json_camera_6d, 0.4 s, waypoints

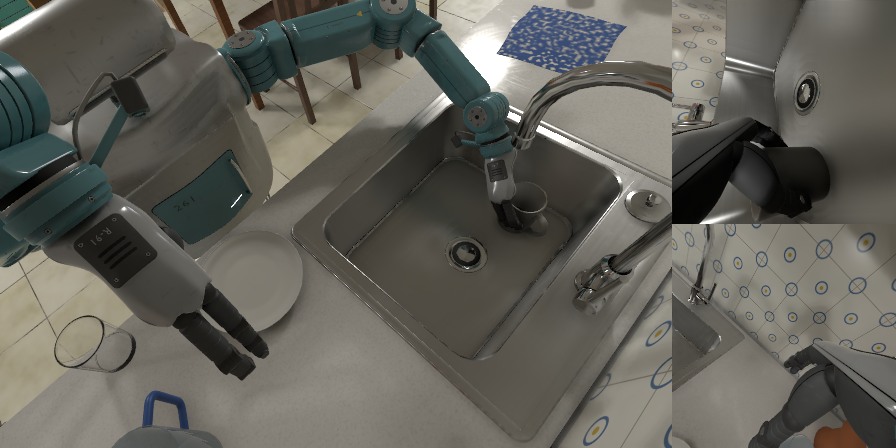R -112 78 340, 14 49 86, 69 57 -44, 96, tips 15 -12 123, 21 106 124, 4 106 125. L 391 -37 803, 65 47 60, 21 -87 45, 67, tips 16 -6 124, 21 -87 125, 4 -90 125. Camera 1520, -14 -49 -86
{"right": {"position": [-0.112, 0.078, 0.340], "rotation": [0.705, -0.659, 0.262, 0.694, 0.567, -0.443], "gripper": 0.096, "thumb": [0.015, -0.012, 0.123], "index": [0.021, 0.106, 0.124], "middle": [0.004, 0.106, 0.125]}, "left": {"position": [0.391, -0.037, 0.803], "rotation": [-0.733, 0.170, 0.658, 0.208, -0.866, 0.455], "gripper": 0.067, "thumb": [0.016, -0.006, 0.124], "index": [0.021, -0.087, 0.125], "middle": [0.004, -0.090, 0.125]}}

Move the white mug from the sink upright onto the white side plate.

{"right": {"position": [-0.113, 0.078, 0.339], "rotation": [0.705, -0.659, 0.261, 0.694, 0.567, -0.443], "gripper": 0.096, "thumb": [0.015, -0.012, 0.123], "index": [0.021, 0.106, 0.124], "middle": [0.004, 0.106, 0.125]}, "left": {"position": [0.367, -0.061, 0.747], "rotation": [-0.730, 0.171, 0.662, 0.218, -0.859, 0.462], "gripper": 0.053, "thumb": [0.018, -0.042, 0.119], "index": [0.020, -0.064, 0.123], "middle": [0.004, -0.075, 0.123]}}
